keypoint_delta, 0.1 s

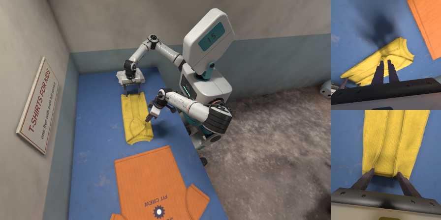R -189 840 872, 0 100 0, -97 0 -25, 86. L -50 763 578, -37 93 9, -23 0 -97, 14. Base. Camera 858, 6 76 65, 100 -8 0

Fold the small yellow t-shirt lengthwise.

R500496500505500501496500499 L499500503501500500501500500
